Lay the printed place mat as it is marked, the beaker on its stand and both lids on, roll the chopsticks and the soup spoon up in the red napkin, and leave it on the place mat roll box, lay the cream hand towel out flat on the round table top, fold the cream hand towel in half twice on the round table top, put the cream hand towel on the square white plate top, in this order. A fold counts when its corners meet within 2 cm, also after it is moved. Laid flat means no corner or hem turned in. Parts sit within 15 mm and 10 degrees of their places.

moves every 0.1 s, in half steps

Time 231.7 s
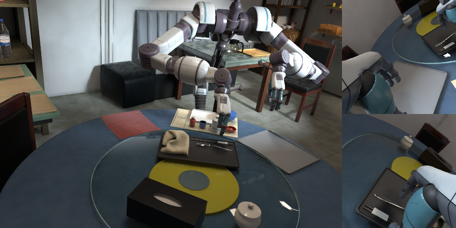C526 R576665571500600500490500400037t523519643i522601651m508554593e478606656 L650644616500600500504500600077t521491653i530394655m506394655e744620704

R500510500t501506487i502491484
R500510500t500506493i502491487
R500510500t500508497i502491493
R500510500t500504499i501497497
R500510500t500500499i500498499
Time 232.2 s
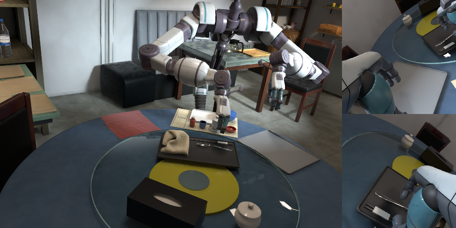C526 R576668571500600500490500400022t524528633i525589635m508554593e478607656 L650644616500600500504500600077t521491653i530394655m506394655e744620704

R500510500i500496500
R501510502t500501500
R501512502t500503500i500499500
R500510500i500498499m500500499
R500510500t501500500i500499500m500501500
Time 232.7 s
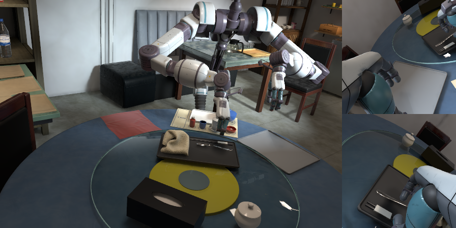C526 R576671571500600500490500400019t524530633i525585635m508554593e479608656 L650644616500600500504500600077t521491653i530394655m506394655e744620704

R500510500t500501500i500499500m500501500
R500512500t500502499i500497499m500500499
R500510500t500501500i500501500m500499500
R500510500t500501500i500501500
R500510500m500500501
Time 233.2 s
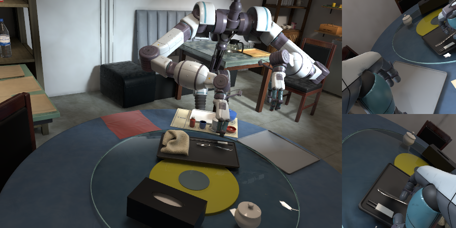C526 R576673571500600500490500400017t524531633i525585635m509554593e479609657 L650644616500600500504500600077t521491653i530394655m506394655e744620704

R500510500
R500510500
R500510500e502496499
R500510500
R499508498
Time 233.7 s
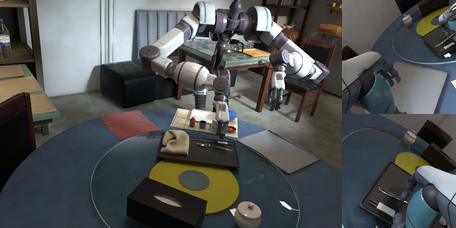C526 R576676571500600500490500401017t524532633i525585635m508554593e479609657 L650644616500600500504500600077t521491653i530394655m506394655e744620704

R500512500
hold
R500504500
hold
hold
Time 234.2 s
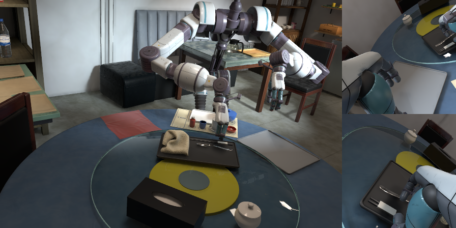C526 R576677571500600500490500400017t524532633i525585635m508554593e480610657 L650644616500600500504500600077t521491653i530394655m506394655e744620704

hold
R497500495t500501500i500499500
R492502491t500505500i500495500
R484504479502502499500
R477506472
R473506465500502500500i500498500
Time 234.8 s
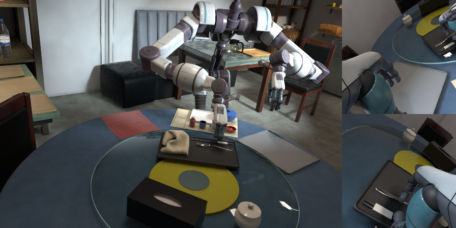C526 R574678568500600500489500401011t524536633i526580635m509554593e479610657 L650644616500600500504500600077t521491653i530394655m506394655e744620704

R471506466500502500500
R472508468t500497500
R474508471t500500499i500496499m500500498
R483512478t500501500i500500501m500500499
R488514486498502501500t500502500i500499500
